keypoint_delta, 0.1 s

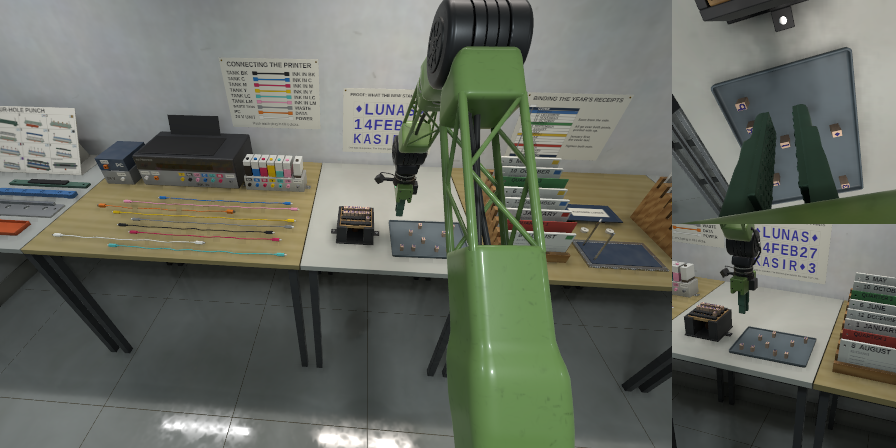R 217 683 867, 0 100 0, 8 0 100, 17. Base. Camera 794, 0 64 77, 100 0 0

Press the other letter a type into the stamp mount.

R554516501502500500502500500 B500500500
